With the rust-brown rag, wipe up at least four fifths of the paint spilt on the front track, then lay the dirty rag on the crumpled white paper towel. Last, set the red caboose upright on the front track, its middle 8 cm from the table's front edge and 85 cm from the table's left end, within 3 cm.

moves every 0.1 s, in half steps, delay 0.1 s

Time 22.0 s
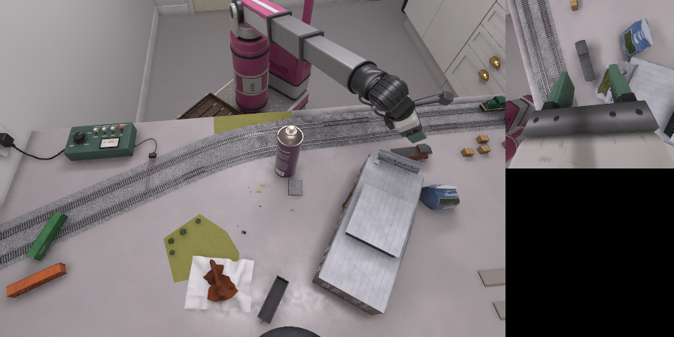C559 R622663377569573501502500400059e578635398

R577566527501484502500
R566568520501488502500
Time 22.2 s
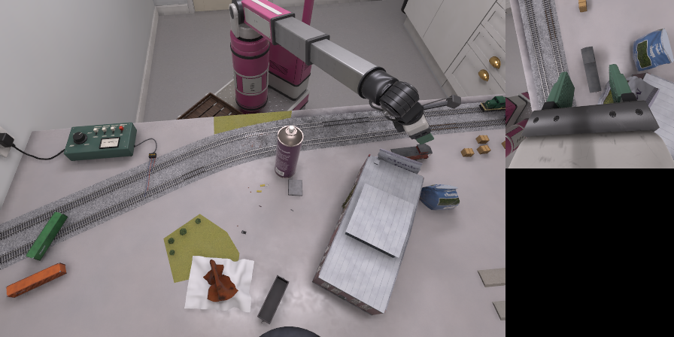C559 R628669380568573505507500400059e582638399

R552562512501492502500
R537552506
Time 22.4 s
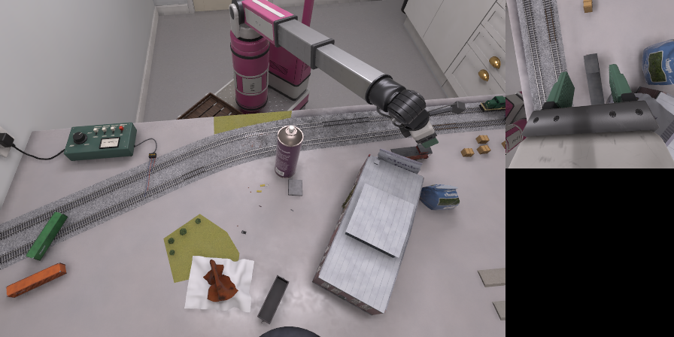C559 R636676381567574508511500401059e590645399

R524536503500498500500
R513522502
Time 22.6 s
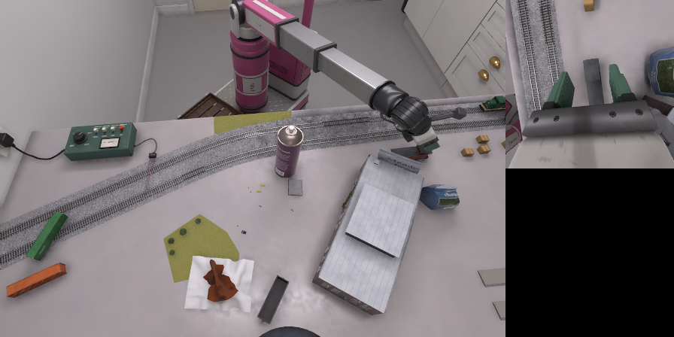C559 R639682382567574508512500401059e594650399

R504508501
R500498500
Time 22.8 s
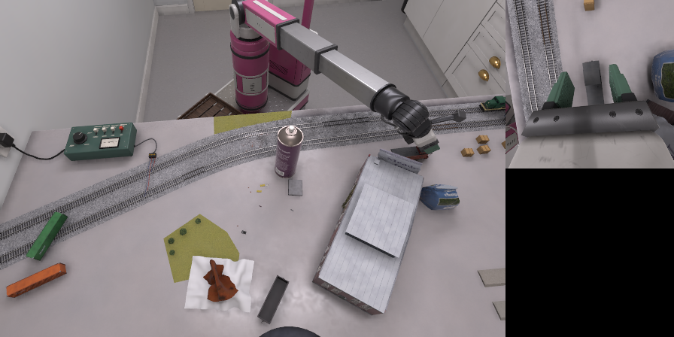C559 R641684382567574509513500401059e596653399

hold
hold
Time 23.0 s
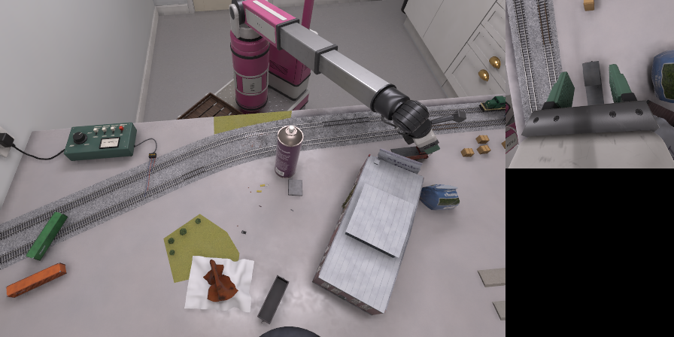C559 R641684382567574509513500401059e596653399

hold
hold
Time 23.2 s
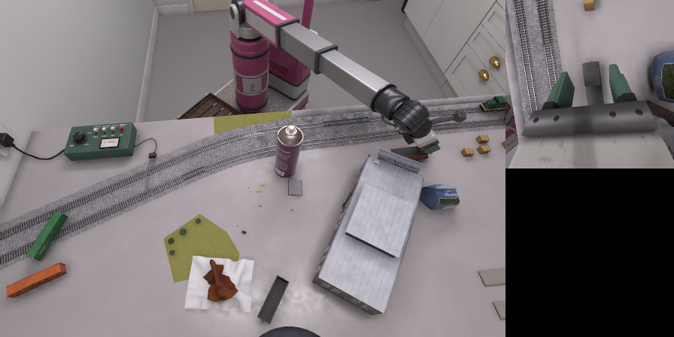C559 R641684382567574509512500401059e596653399

R496496499
hold
